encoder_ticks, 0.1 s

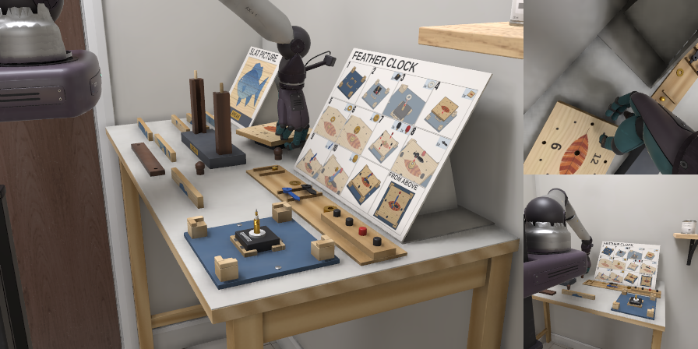R joints -43 72 -30 67 46 51 76, 573 314 47, -17 66 -73, 17 -71 -69, 36, tips 15 21 125, 23 72 125, 6 72 125, -10 40 67, -21 39 59. Torso joints 842. Base. Camera 240 -1010 410, 19 93 -32, 98 -20 -2
1563,2871,1708,2815,2577,2629,2916,36,15,21,125,23,72,125,6,72,125,-10,40,67,-21,39,59,842,0,0,2048

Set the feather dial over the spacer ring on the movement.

1604,2884,1764,2810,2617,2608,2862,27,15,27,124,23,69,125,6,69,125,-10,40,66,-21,39,59,842,0,0,2048
